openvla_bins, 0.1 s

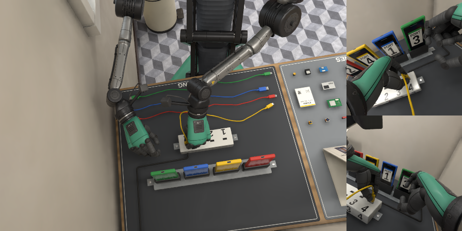R -46 110 942, 60 58 55, 15 60 -79, 16, tips 17 25 107, 17 68 107, 7 43 74, -10 40 66, -22 39 59. L 49 93 989, -17 38 91, -19 -92 35, 0, tips 16 -37 124, 16 -55 126, 6 -45 63, -10 -43 56, -22 -42 51. Base. Camera 1021, -10 -35 -93

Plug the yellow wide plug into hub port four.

128 128 128 128 128 128 41 128 128 128 128 128 128 128 128 128 128 128 128 128 128 128 128 129 130 130 128 132 0 128 127 127 128 130 126 128 128 128 128 128 128 128 128 128 128 128 128
